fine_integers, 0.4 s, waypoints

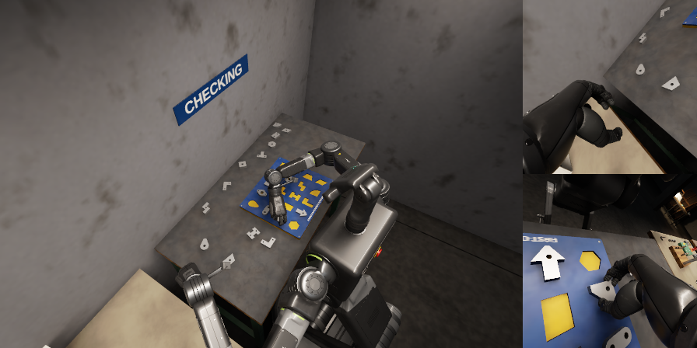R 338 -61 882, 0 2 -100, -80 59 1, 31, tips 16 23 124, 24 69 125, 6 69 125, -10 43 56, -22 41 51. L 332 420 1067, 0 0 -100, -98 18 0, 44, tips 15 -17 124, 24 -76 125, 7 -76 125, -10 -40 66, -21 -39 59. Base. Camera -86 518 2050, 44 -48 -76, -75 -66 -3
33773,-6134,88161,-14101,27932,246,3067,1551,2324,12399,2414,6916,12520,579,6866,12524,-1009,4323,5587,-2174,4144,5092,33177,41967,106679,20127,-24101,17,4362,1503,-1719,12406,2411,-7597,12502,658,-7567,12518,-990,-4009,6581,-2114,-3880,5929,0,0,0

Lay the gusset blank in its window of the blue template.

33706,-6116,88105,-14099,27936,263,1776,1600,2267,12401,2385,6973,12520,512,6930,12536,-1016,4286,5587,-2135,4142,5093,33193,41985,106667,20121,-24093,17,4342,1512,-1653,12407,2415,-7600,12499,660,-7559,12519,-997,-4007,6570,-2083,-3881,5924,0,1,0
